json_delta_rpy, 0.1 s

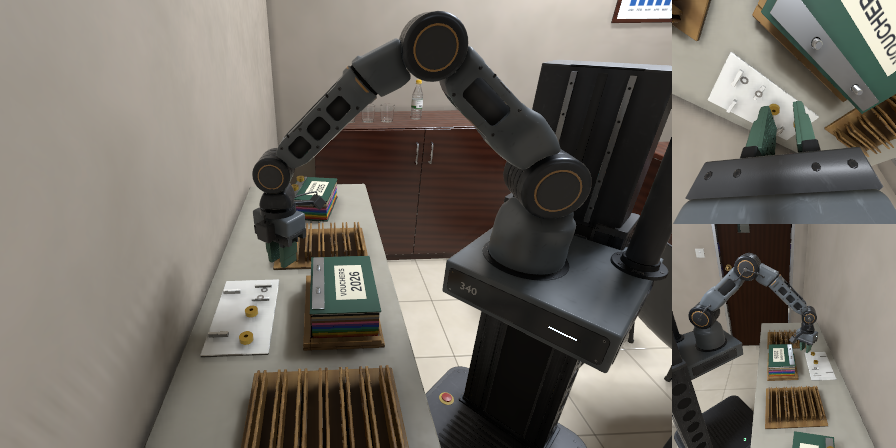R 392 -361 134, 0 0 -100, -15 99 0, 24. Base. Camera 785 213 569, -61 -64 -46, -72 69 -1

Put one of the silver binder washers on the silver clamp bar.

{"arm": {"position": {"x": 5.2, "y": -7.3, "z": -3.5}, "rotation": {"roll": 0.1, "pitch": -0.2, "yaw": -4.2}}}
